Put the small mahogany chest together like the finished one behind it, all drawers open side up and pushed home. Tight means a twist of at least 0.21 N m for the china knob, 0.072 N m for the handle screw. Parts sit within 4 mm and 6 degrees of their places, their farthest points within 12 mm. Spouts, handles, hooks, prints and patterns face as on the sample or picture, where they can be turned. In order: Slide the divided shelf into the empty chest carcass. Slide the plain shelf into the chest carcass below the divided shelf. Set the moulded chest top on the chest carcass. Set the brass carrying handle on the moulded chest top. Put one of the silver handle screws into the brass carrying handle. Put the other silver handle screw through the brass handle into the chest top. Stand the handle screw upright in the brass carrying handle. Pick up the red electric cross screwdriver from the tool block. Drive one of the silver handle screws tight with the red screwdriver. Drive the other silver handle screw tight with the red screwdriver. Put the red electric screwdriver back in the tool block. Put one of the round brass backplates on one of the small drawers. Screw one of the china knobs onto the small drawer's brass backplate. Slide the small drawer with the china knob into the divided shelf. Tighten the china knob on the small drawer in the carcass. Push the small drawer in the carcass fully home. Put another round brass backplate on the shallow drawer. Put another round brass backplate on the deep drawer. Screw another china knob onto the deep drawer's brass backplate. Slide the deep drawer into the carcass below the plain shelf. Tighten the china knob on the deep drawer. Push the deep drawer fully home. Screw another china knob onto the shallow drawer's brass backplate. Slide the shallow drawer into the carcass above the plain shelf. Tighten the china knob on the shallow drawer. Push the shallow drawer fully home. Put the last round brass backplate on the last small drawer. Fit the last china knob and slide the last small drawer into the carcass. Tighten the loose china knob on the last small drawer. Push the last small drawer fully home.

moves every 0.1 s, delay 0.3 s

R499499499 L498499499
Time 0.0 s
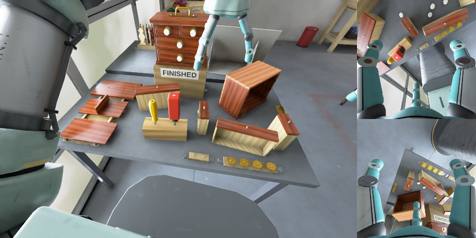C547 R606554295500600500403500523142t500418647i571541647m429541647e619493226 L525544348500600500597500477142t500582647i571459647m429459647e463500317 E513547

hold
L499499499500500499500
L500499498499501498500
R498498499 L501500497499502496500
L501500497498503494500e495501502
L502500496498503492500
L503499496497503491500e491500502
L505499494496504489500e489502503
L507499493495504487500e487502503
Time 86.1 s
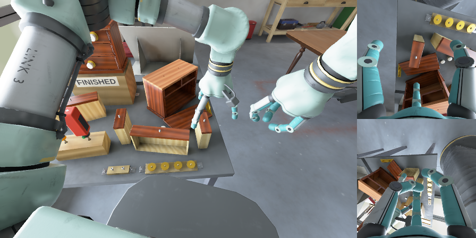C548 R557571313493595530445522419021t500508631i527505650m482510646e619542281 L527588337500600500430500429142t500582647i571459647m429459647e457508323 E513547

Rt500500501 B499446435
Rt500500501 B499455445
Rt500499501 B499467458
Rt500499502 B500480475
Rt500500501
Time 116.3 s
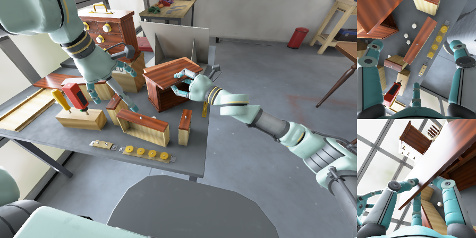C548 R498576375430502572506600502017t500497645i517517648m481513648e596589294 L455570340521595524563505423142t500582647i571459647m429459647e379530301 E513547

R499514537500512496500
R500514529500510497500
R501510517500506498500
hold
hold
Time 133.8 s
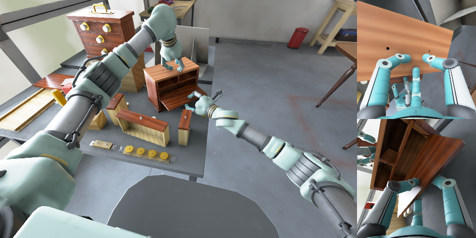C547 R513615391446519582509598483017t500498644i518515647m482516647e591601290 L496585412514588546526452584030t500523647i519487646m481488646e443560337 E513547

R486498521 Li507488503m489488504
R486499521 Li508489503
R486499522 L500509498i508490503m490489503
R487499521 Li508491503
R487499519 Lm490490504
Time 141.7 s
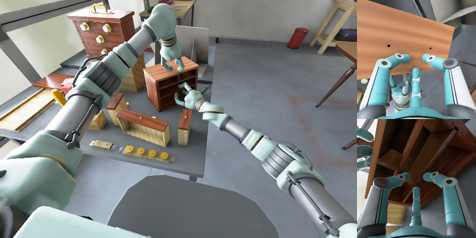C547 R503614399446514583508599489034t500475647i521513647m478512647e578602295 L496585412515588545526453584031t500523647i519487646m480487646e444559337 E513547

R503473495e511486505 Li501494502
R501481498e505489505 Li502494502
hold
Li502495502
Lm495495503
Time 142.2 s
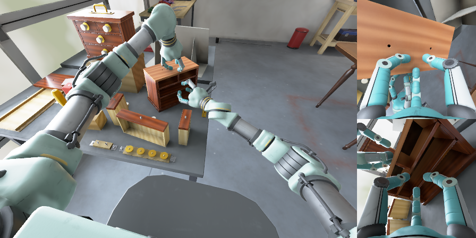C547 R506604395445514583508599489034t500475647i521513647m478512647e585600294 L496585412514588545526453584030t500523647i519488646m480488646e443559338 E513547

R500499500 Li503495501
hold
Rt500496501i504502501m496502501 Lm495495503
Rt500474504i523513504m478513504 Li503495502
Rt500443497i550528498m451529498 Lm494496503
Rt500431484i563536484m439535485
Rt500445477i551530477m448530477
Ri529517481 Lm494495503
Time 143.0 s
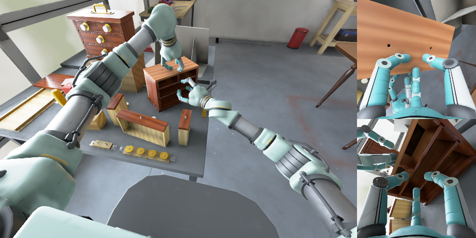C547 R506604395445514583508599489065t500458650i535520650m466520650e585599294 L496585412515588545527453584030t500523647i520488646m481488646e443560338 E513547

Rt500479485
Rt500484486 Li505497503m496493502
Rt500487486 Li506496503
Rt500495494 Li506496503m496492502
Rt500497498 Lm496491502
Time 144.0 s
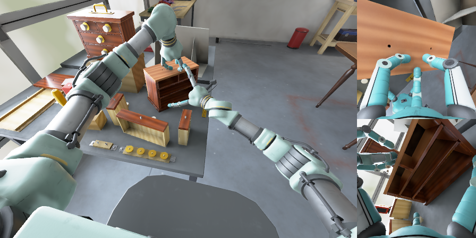C547 R507602395446515583508599488142t500391627i595555629m405555629e587597294 L496585412514588545526453584038t500528646i523486646m477486646e444559337 E513547

R562461471489501492500e560431485 L480465466497501499500i495503498m503505499
R567465468488502492500e558431476 L469476450494502499500i493505498m506508499
R567470468488502492500e551433471 L461485441493502498500m506507499
R568473468488502492500e547434465 L458491438493502498500
R569476467488501492500 L457494438492502498500m502502500
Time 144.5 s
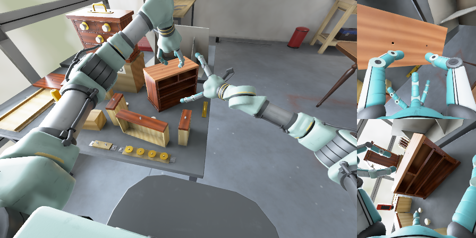C548 R525589387449529581516596476142t500391627i595555629m405555629e609573289 L492574405515589543527455585052t500530647i530482647m469480647e435553336 E513547

R570478466487501492500e537446456 L458497437492502499500i499501500
R570478465487501492500 L459497437492502499500
R567479465488501492500 L460497439492502499500
R564480466488501492500 L462497442492502499500
R555483470489501493500 L467498450493501499500
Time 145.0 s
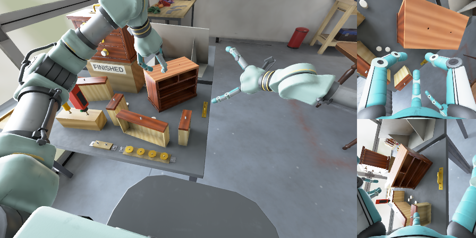C548 R558578372456550575527587458142t500391627i595555629m405555629e628548272 L474571378518593533529463588044t500530647i526485647m474485647e409550329 E513547

R544487475491501494500 L475499459494501499500
R529491482494501496500 L483498473
R516495490 L491498485
hold
R501499499499500500500 L499499498499500500500
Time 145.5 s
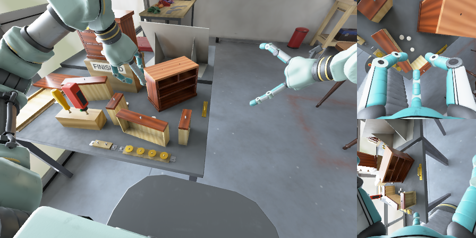C547 R579572361463563568534578447142t500391627i595555629m405555629e635541258 L462570359520595526530469590043t500530647i526485647m474485647e392547319 E513547

L500499499
R499498499
hold
B500501501
B502506509
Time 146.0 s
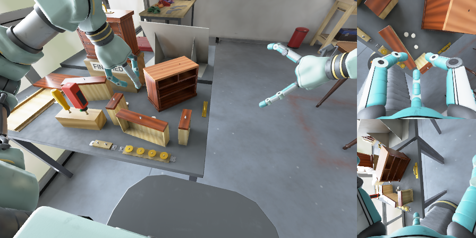C547 R582572359463565567534576445142t500391627i595555629m405555629e635541257 L460570357520595524530471591043t500530647i526485647m474485647e391547318 E513547

B505516523
B508528540
B510540555
B512548566
B513552572
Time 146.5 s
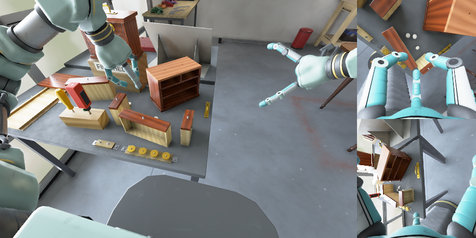C547 R582572360463564567534577445142t500391627i595555629m405555629e631541262 L460570357519595524530471591043t500530647i526485647m474485647e386547318 E513547

B513553573
B512551571
B511545563
B509536552
B507526537
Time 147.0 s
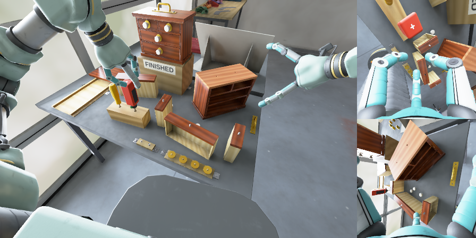C548 R582572359464565567535576445142t500391627i595555629m405555629e633540261 L460570356520595524530471591043t500530647i526485647m474485647e387547315 E513547

B504514521
B503507511
B507508516
B514517531
B521526547
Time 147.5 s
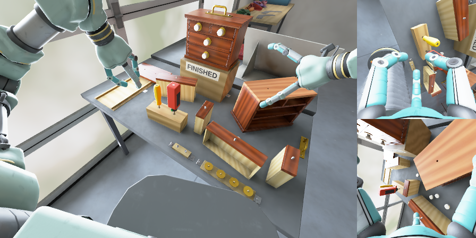C548 R583571359464565567535576445142t500391627i595555629m405555629e637541256 L461571356521595524530471591043t500530647i526485647m474485647e393547317 E513547

B526534560
B530539569
B531542575
B531542575
B529540571
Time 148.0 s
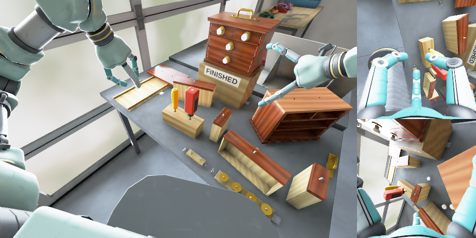C548 R581572360463565567535576445142t500391627i595555629m405555629e634540258 L459571357520595523530471591043t500530647i526485647m474485647e391547317 E513547

B526536564
B522530553
B517521539
B510512522
B505505511
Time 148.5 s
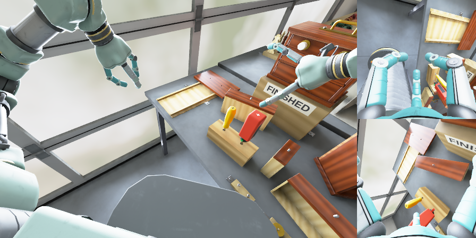C548 R582572359464565567535576445142t500391627i595555629m405555629e636540256 L460570356520595524530471591043t500530647i526485647m474485647e392547317 E513547

B509505514
B520509529
B532515546
B541521559
B547525568
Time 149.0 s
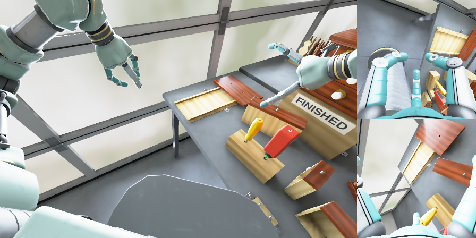C547 R582571360463564568534577446142t500391627i595555629m405555629e634541260 L460569357520595525530470591043t500530647i526485647m474485647e390547321 E513547

B550527573
B549527574
B546525569
B540522560
B532517547
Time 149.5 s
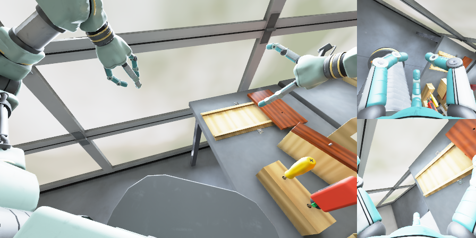C548 R582572359463565567534576445142t500391627i595555629m405555629e635540256 L460571356520595523530471591043t500530647i526485647m474485647e391547317 E513547

B522511532
B510505515
hold
hold
hold
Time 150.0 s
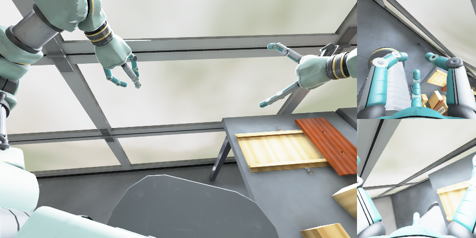C548 R582572358464565566535576445142t500391627i595555629m405555629e636540255 L460571356521595523530471591043t500530647i526485647m474485647e392547316 E513547

hold
hold
hold
hold
hold
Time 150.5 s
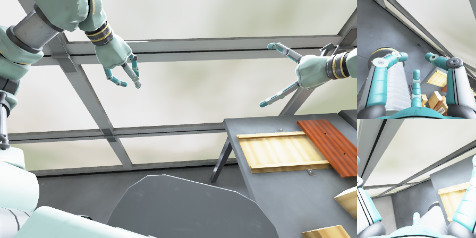C547 R582572360463565567534576445142t500391627i595555629m405555629e635541258 L460570357520595524530471591043t500530647i526485647m474485647e391547318 E513547

hold
hold
hold
hold
R506503496494507506500t500505504i495497503m505497503
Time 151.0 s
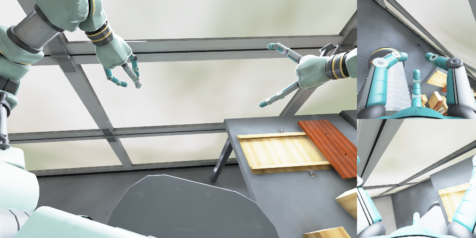C547 R582572359464565567534576445142t500391627i595555629m405555629e635540257 L460570357520595524530471591043t500530647i526485647m474485647e391547318 E513547

R514509492488515512500
R524515488480525519500t500505504i496497503m505497503
R530519485476531522500t500502501i497498502m503499502
R535522484474535524500t500506504i491495506m508495506
R537523483474537524500t500501502i500501500m499500500
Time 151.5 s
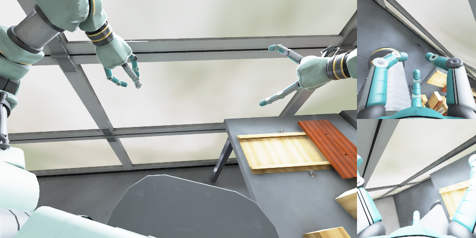C547 R585574358465567565523574436142t500395631i589551633m411551633e636540255 L460570357520595524530471591043t500530647i526485647m474485647e391547318 E513547

R538523482474539523500t500500501i502502498e502495492
R539522482474540522500i504502497e501493494
R539523481475541520500
R540523481476542519500
R540523481477543517500
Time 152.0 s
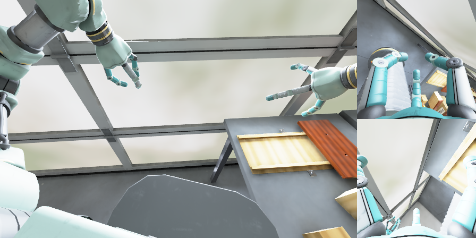C547 R600584351471579554462543418142t500398633i587551634m412550635e637539251 L460570357520595524530471591043t500530647i526485647m474485647e391547318 E513547

R540522481477544516500
R539522481478545515500e498494502
R540522481479546514500
R540522481480547512500
R540522480480547510500e499504506
